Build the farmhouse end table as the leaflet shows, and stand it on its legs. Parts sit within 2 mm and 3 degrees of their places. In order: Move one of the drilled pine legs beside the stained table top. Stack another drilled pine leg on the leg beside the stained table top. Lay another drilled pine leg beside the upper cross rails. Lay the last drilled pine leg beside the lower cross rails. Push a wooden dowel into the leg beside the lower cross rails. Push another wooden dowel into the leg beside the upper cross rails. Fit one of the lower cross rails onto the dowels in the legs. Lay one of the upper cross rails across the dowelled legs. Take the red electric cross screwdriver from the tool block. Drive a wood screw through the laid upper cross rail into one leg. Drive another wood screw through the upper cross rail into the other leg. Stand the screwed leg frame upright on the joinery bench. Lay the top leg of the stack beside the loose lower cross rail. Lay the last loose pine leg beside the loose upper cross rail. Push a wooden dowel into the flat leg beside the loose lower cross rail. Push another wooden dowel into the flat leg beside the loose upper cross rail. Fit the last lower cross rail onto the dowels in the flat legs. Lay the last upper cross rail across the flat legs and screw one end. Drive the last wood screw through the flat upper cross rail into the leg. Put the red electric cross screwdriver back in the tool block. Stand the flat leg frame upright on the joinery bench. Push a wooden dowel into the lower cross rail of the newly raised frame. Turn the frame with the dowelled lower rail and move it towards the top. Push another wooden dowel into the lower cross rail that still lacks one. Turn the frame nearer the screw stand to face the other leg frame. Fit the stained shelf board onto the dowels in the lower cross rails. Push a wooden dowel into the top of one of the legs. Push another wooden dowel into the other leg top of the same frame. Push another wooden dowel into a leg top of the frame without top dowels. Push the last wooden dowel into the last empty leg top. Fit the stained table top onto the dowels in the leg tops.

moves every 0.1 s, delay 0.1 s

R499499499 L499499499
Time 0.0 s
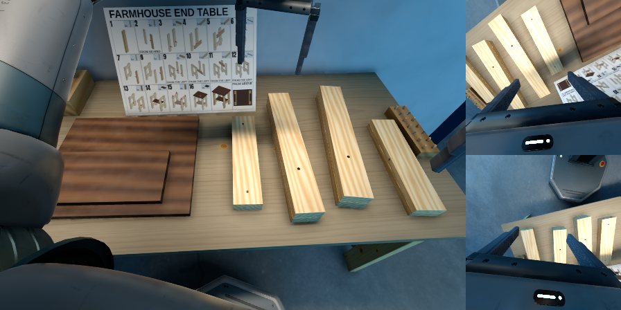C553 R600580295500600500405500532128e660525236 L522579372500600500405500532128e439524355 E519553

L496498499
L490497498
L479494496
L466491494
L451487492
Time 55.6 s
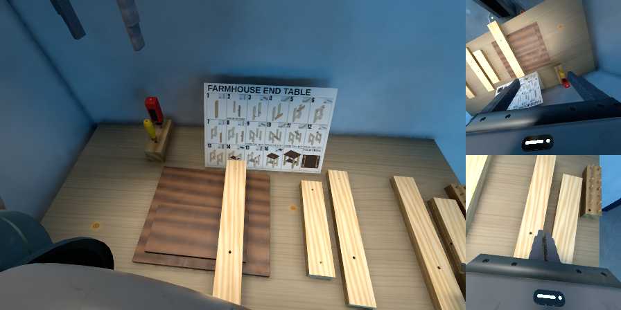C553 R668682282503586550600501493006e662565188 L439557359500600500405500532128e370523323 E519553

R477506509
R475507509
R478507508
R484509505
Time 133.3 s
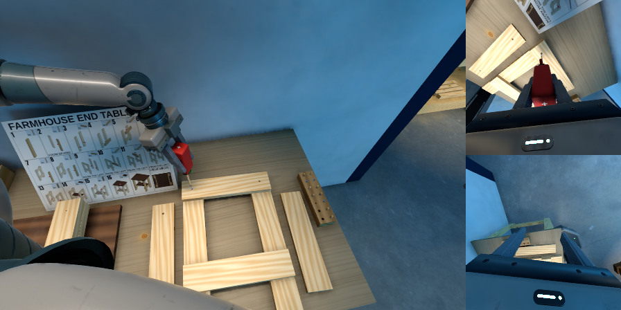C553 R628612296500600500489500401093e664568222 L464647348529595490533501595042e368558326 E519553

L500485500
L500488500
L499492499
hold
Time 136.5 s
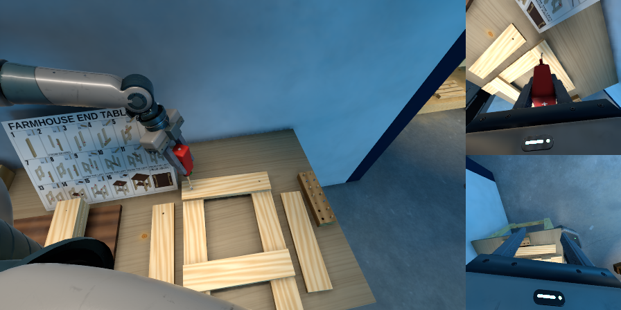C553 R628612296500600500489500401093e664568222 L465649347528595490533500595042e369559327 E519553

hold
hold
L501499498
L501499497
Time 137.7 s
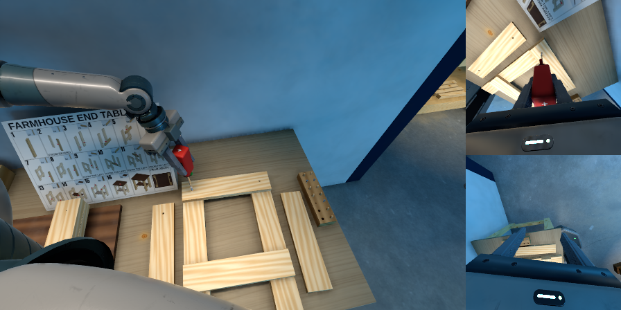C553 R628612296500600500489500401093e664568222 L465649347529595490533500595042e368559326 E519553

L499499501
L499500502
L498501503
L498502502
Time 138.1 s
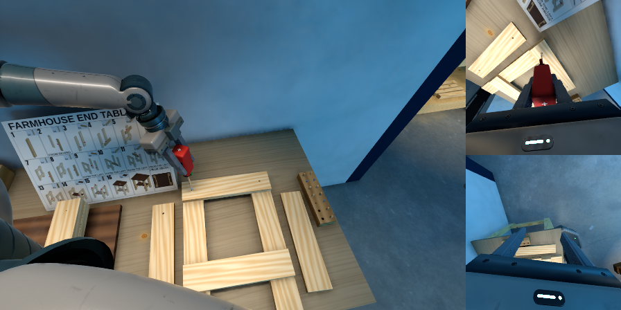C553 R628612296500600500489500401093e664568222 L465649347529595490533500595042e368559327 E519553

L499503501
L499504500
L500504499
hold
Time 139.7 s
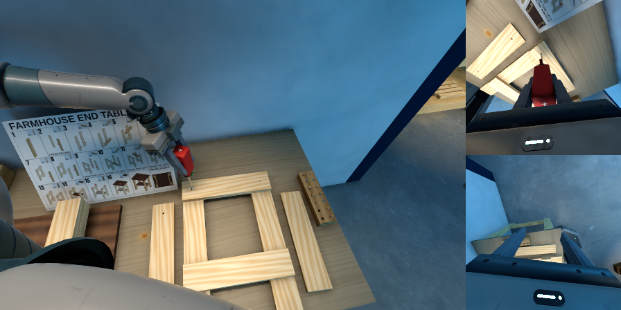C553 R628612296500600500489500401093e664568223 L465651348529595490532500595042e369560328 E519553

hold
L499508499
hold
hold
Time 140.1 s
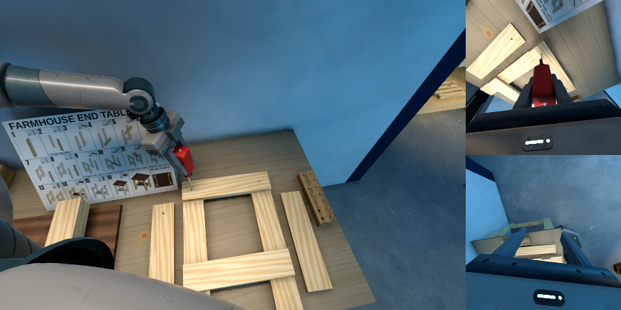C553 R628612296500600500489500401093e664568223 L464651348529595490532500595042e369560328 E519553

L499507498
L499507498
L499507498
hold
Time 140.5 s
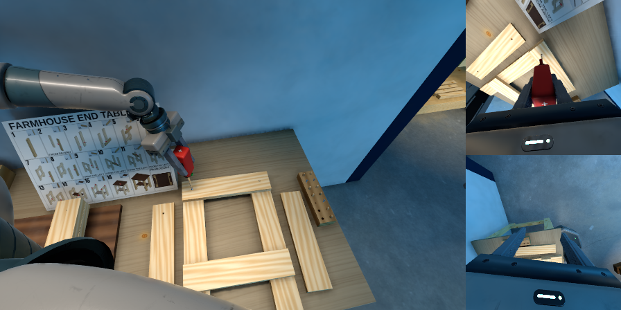C553 R628612296500600500489500401093e664568223 L464652348529595490532500595042e369560328 E519553

L499507499
L499507499
hold
L499507498
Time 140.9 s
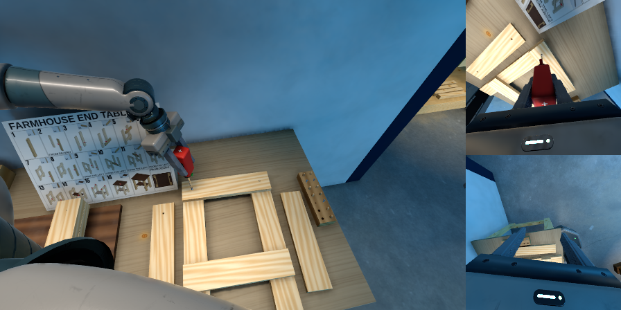C553 R628612296500600500489500401093e664568223 L464652348529595490532500595042e369560328 E519553

hold
L499507498
hold
L499507499
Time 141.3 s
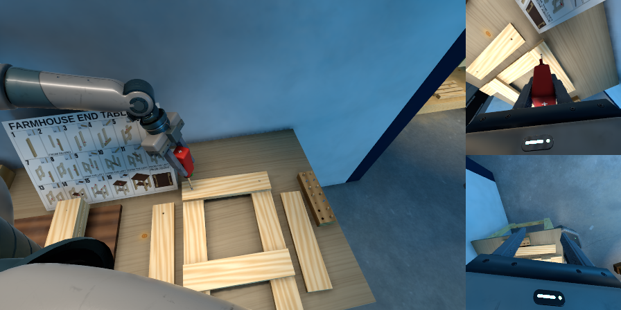C553 R628612296500600500489500401093e664568223 L464652348529595490532500595042e369561328 E519553

hold
L499507499
hold
L499507498
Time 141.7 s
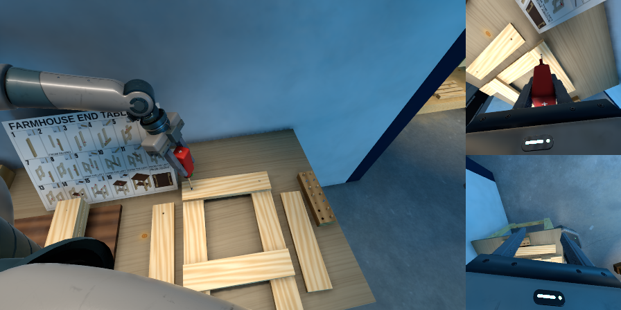C553 R628612296500600500489500401093e664568223 L464653348529595490532500595042e369561328 E519553

L499508498
hold
hold
hold
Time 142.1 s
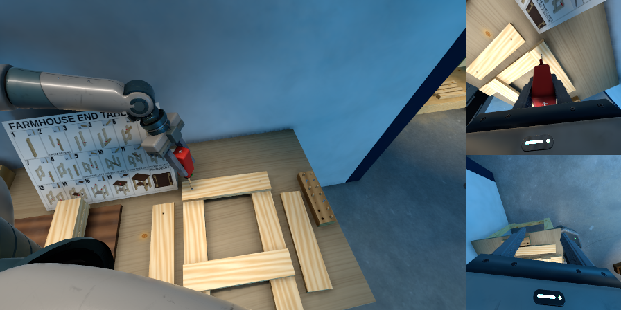C553 R628612296500600500489500401093e664568223 L464653348529595490532500595042e369561328 E519553

L499508499
hold
hold
hold
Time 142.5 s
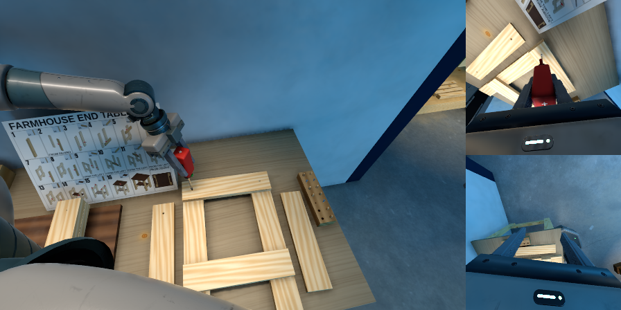C553 R628612296500600500489500401093e664568223 L464653348529595490532500595042e369561328 E519553

L499508498
hold
L499508498
hold
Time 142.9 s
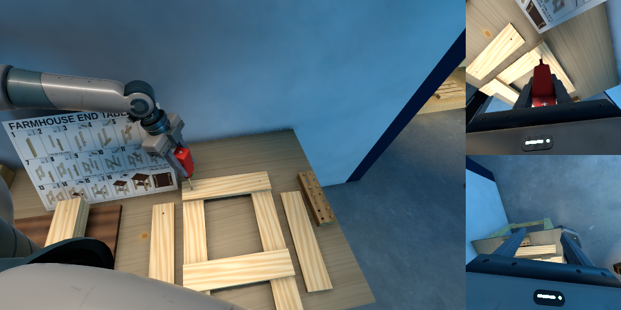C553 R628612296500600500489500401093e664568223 L464653348529595490532500595042e369561328 E519553

L499508499
hold
L499508499
hold
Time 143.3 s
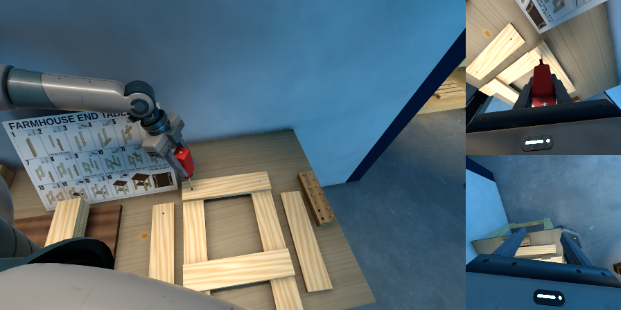C553 R628612296500600500489500401093e664568223 L464653348529595490532500595042e369561328 E519553

L499509498
hold
hold
hold
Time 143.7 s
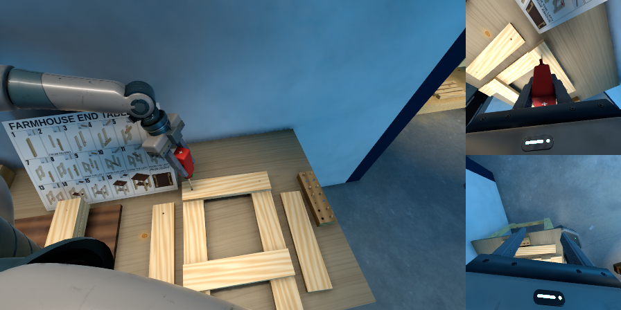C553 R628612296500600500489500401093e664568223 L464654349529595490531500595042e369561328 E519553

L499509499
hold
L499509498
L499509498
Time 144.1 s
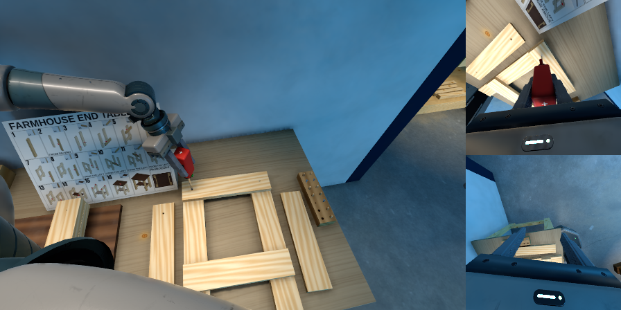C553 R628612296500600500489500401093e664568223 L464654349529595490531500595042e369561328 E519553

hold
L499509498
hold
L499510498
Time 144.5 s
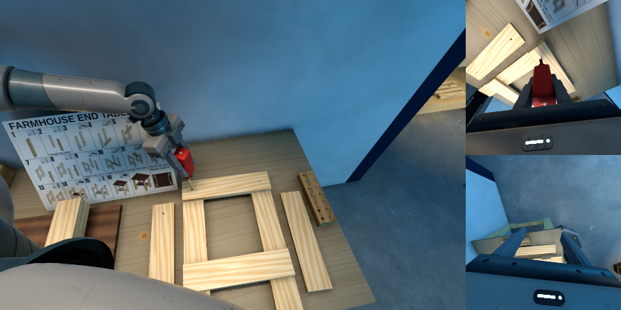C553 R628612296500600500489500401093e664568223 L464654349529595490531500595042e369561328 E519553

hold
hold
hold
L499510499
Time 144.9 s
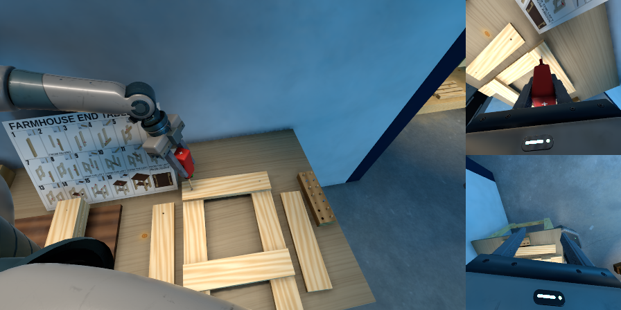C553 R628612296500600500489500401093e664568223 L464654349529595490531500595042e369561328 E519553

hold
L499510498
L499510498
L499510498
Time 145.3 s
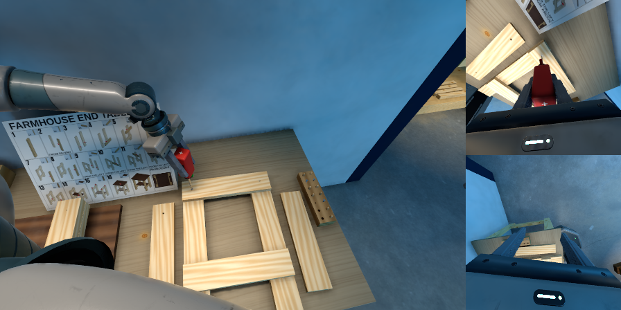C553 R628612296500600500489500401093e664568223 L464654349529595490531500595042e369562328 E519553

hold
L499510498
hold
L499510498
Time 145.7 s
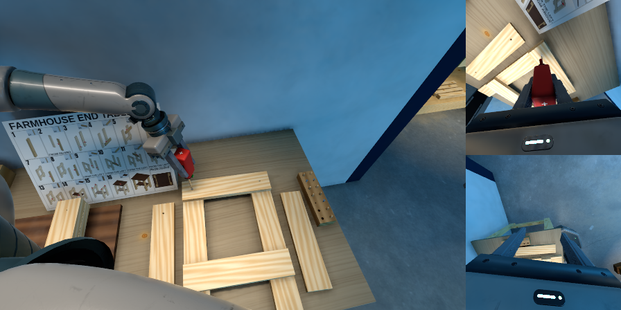C553 R628612296500600500489500401093e664568223 L464655349529595490531500595042e370562328 E519553

L499511498
hold
hold
hold
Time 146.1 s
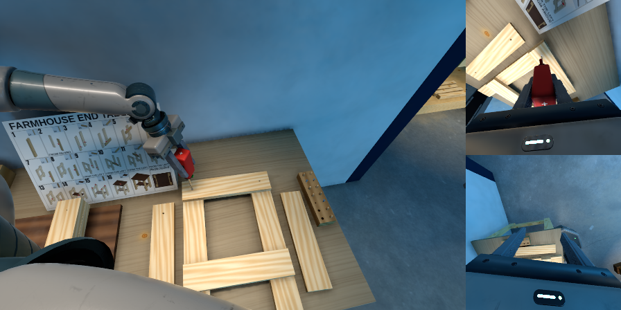C553 R628612296500600500489500401093e664568223 L464655349529595490531500595042e370562328 E519553

L499511498
hold
L499511498
hold
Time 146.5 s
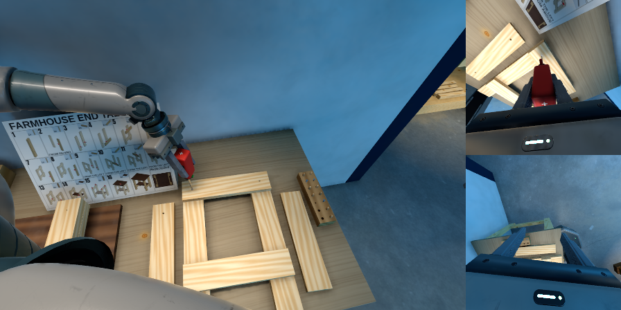C553 R628612296500600500489500401093e664568223 L464655349529595490531500595042e370562328 E519553

L499511498
hold
hold
hold
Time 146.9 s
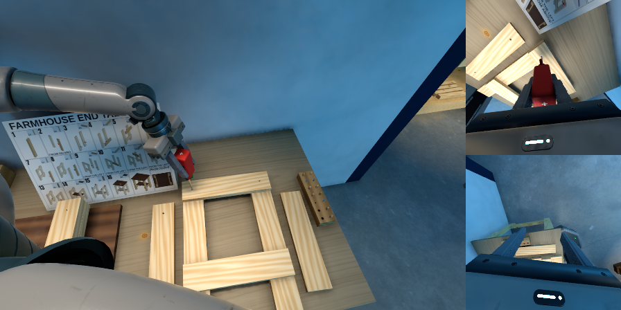C553 R628612296500600500489500401093e664568224 L464655349529595490530500595042e370562329 E519553

L499512498
hold
L499513498
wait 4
L499507498
L499499498
L499485498
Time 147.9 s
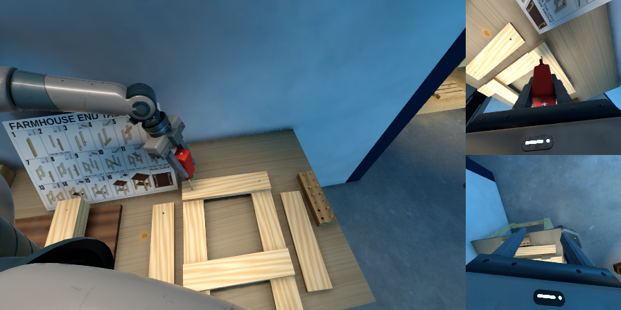C553 R628612296500600500489500401093e664568223 L464655349529595490531500595042e369562328 E519553

L501471498
L508463498
L517466496
L532479495e523492522
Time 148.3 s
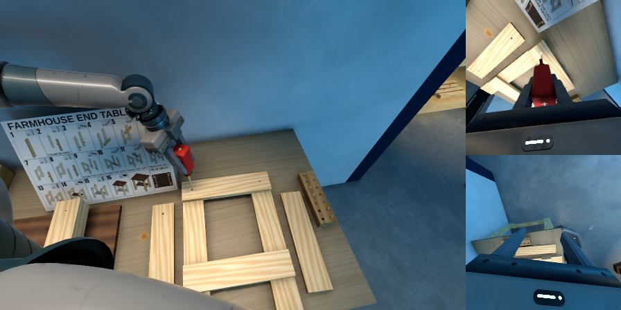C553 R628612296500600500489500401093e665568222 L466647347529595490533500595042e369559327 E519553

L546490495
L562497495
L574501493
L582502491e573509547
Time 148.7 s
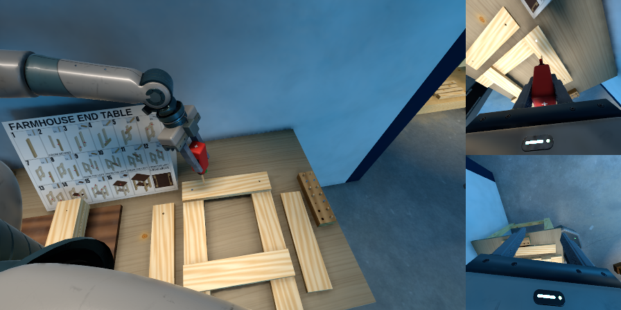C553 R628612296500600500489500401093e664568222 L483645346529595489533501595042e382560338 E519553

L586502491e581508545
L587501490
L587501491
L587501491
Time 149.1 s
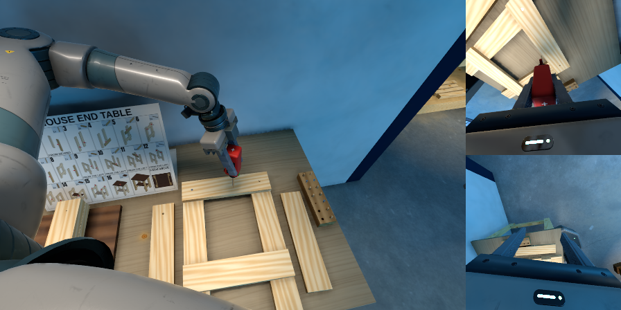C553 R628612295500600500489500401093e664568222 L509646344529595489533501594042e407562352 E519553

L587502491
L587502491e589510515
L587502491e588506510
L587502491
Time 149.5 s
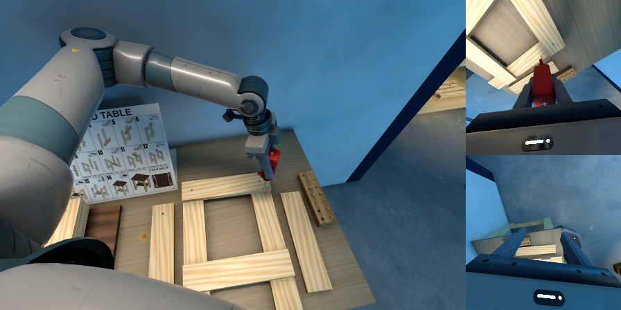C553 R628612295500600500489500401093e664568222 L537648342529595489533501594042e434565358 E519553

L586502491
L586501491
L584501492
L577500492501499499500e578508484
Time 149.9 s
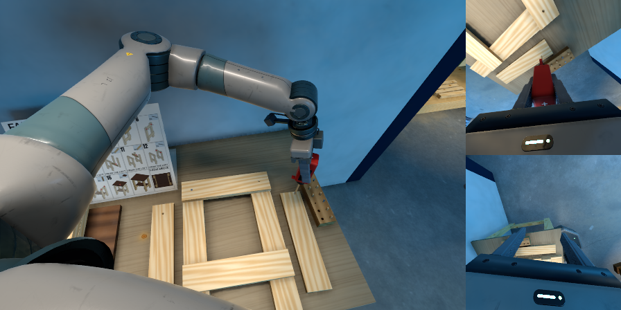C553 R628612295500600500489500401093e664568222 L563649339529595489533501594042e461568356 E519553

L567500493e566505483
L550500495e551503485
L534499497
L518499499
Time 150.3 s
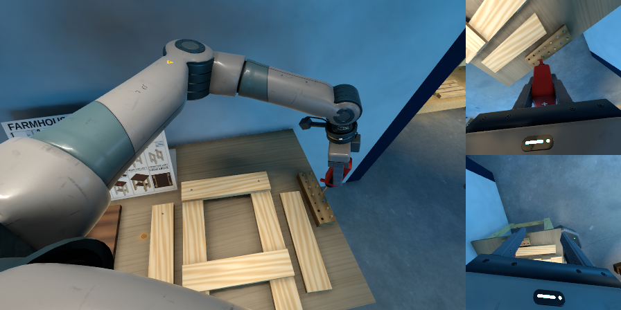C553 R628612295500600500489500401093e663568222 L582649337529595490532500595042e478569352 E519553

hold
hold
hold
L499498500
hold
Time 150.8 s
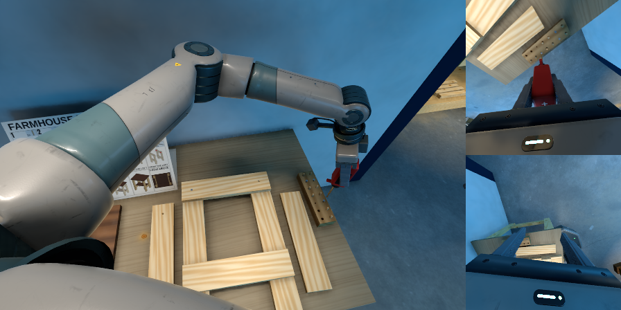C553 R628612295500600500489500401093e663568222 L584649337529595490532500595042e481569351 E519553

L499499500
L499503499
L499508499
L499513499
L499515500
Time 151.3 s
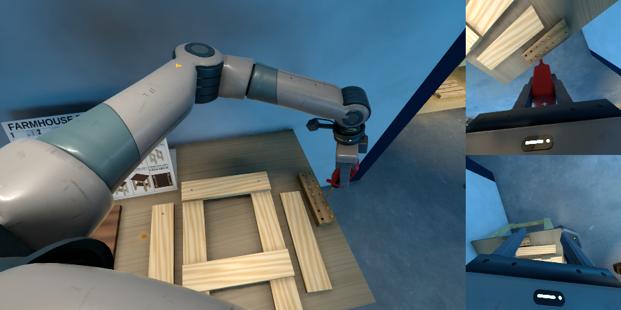C553 R628612295500600500489500401093e663568222 L584651337529595490532500595042e481571351 E519553

L499514500
L499512500
L499509499
L498506499
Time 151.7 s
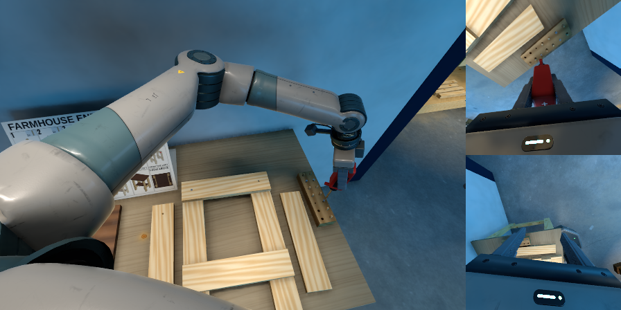C553 R628612295500600500489500401093e663568222 L584656338529595490532500595042e481574350 E519553

hold
hold
hold
hold
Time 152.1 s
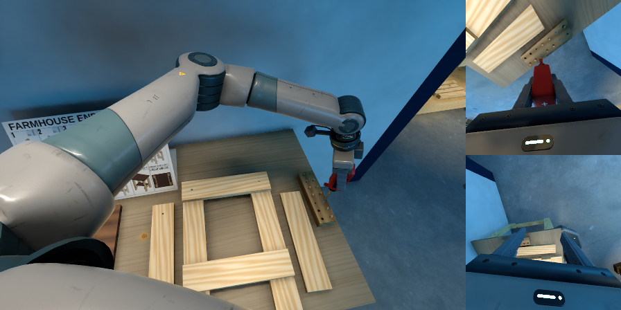C553 R628612296500600500489500401093e664568223 L585657338529595490532500595042e482574350 E519553

hold
L499499499
L499497499
L499493499
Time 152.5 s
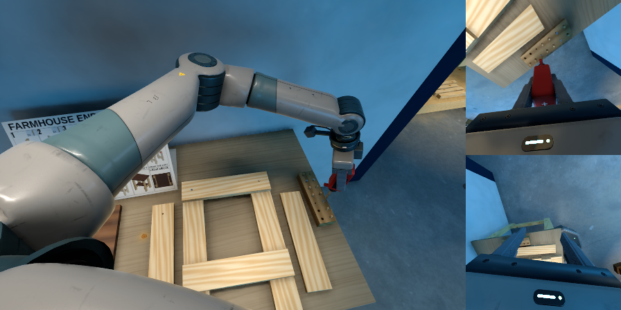C553 R628612296500600500489500401093e664568223 L584657338529595490532500595042e481574350 E519553

L499489499
L499484499
L498480499
L498480499
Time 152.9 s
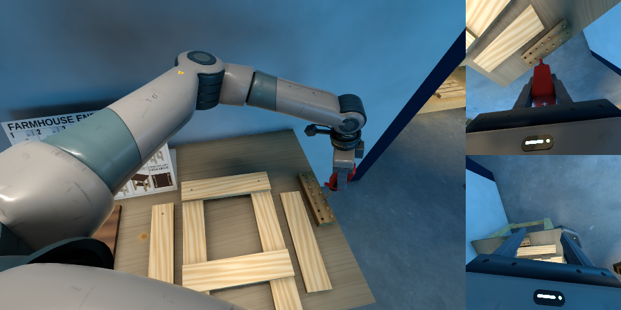C553 R628612295500600500489500401093e663568222 L584654337529595490532500595042e481572350 E519553

L498482499e500488502
L499487499
hold
hold
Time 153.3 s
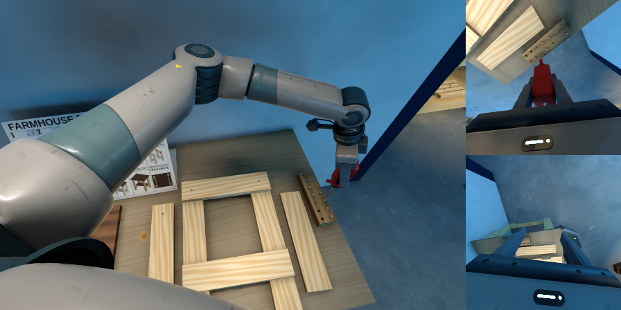C553 R628612295500600500489500401093e663568222 L584649338529595490532500595042e481569351 E519553

hold
hold
hold
hold
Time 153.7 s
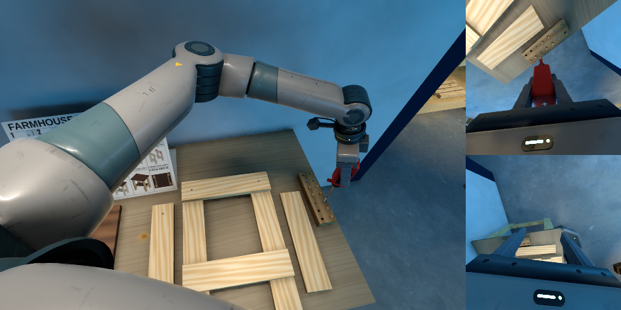C553 R628612295500600500489500401093e663568222 L584649337529595490532500595042e481569351 E519553

L497498500
hold
hold
hold
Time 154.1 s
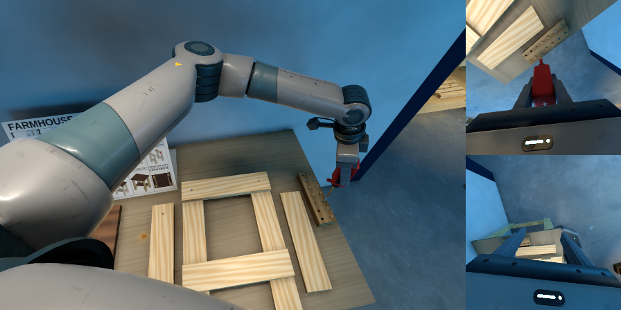C553 R628612295500600500489500401093e663568222 L584649338529595490532500595042e480569351 E519553

L498498499
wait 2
L498492499
L497486499
L492480501
L485477504
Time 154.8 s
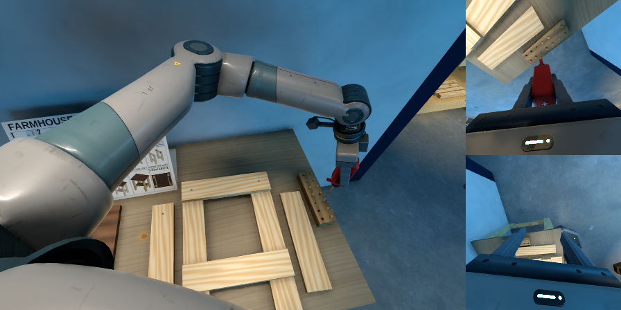C553 R628612295500600500489500401093e663568222 L584647338529595490532500595042e480567352 E519553

L473479508
L460482513499500500500
L446486518e450491514
L436487521e439490514
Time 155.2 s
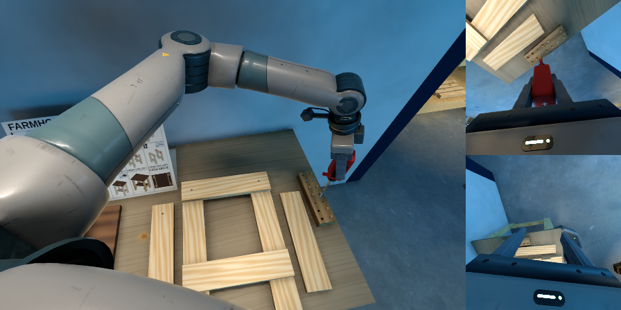C553 R628612295500600500489500401093e663568222 L576642340529595490532500595042e469564355 E519553

L431490523e434490512
L428493523
L428499523
L429503523
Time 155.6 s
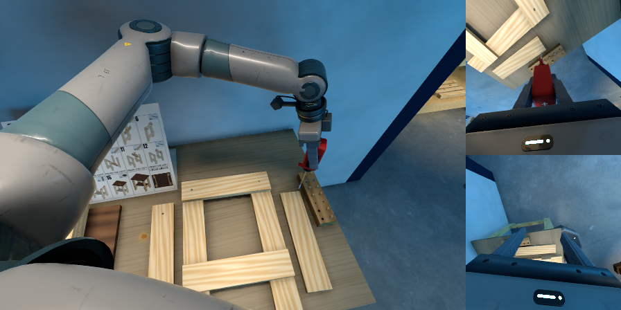C553 R628612295500600500489500401093e664568222 L555639348530595490532500595042e448561358 E519553

L433505522
L439506520e444503495
L452505515e457501495
L466504510e471499496
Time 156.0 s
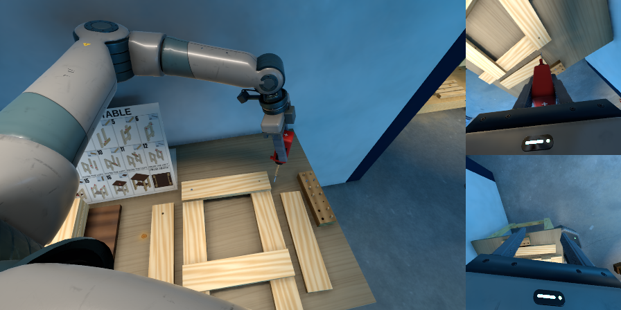C553 R628612295500600500489500401093e664568222 L535641354530595490532501595042e430563357 E519553

L480502505
hold
hold
hold
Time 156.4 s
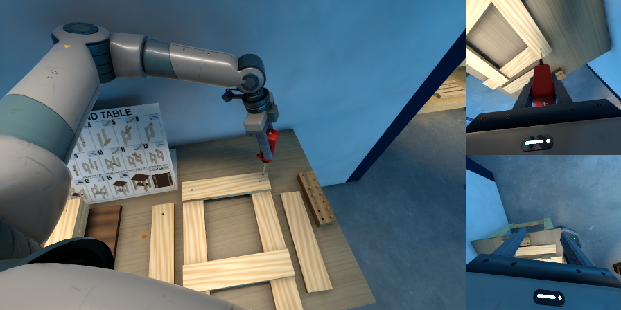C553 R628612295500600500489500401093e664568222 L529642357529595489532501595042e426563357 E519553

hold
L494501500
L491503501
L491507501
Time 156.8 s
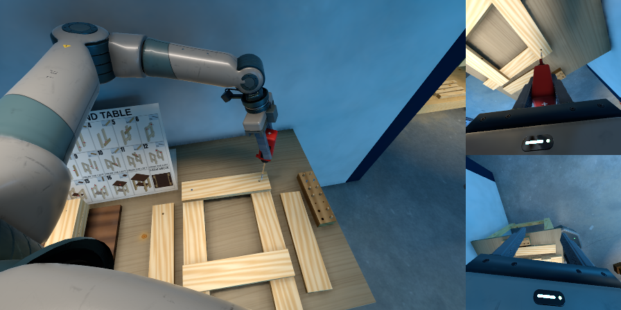C553 R628612295500600500489500401093e664568222 L528643357529595490532501595042e425563357 E519553

L493509501
L496512500
L497515500
L498515499
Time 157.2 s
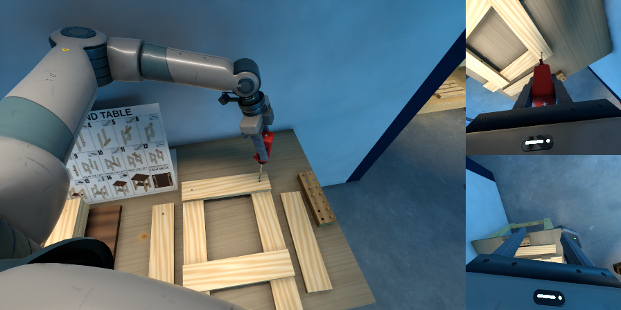C553 R628612295500600500489500401093e664568222 L527647357529595489532501595042e424565356 E519553

L498513499
L499509499
L499506499
L499504499
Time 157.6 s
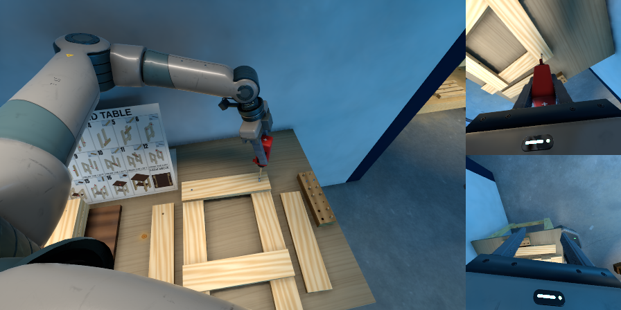C553 R628612295500600500489500401093e664568222 L527650357529595490532501595042e424567356 E519553

hold
hold
hold
hold
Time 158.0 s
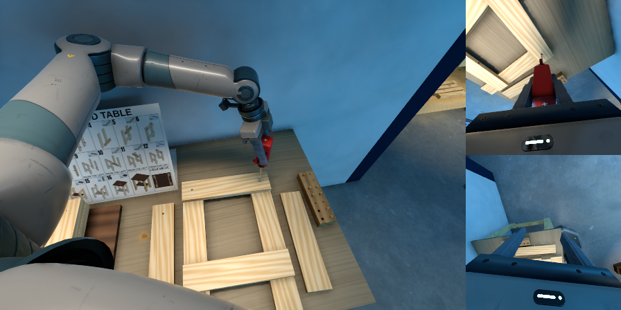C553 R628612296500600500489500401093e664568222 L527650357529595490532501595042e424568356 E519553

hold
L498505499
L498507499
hold
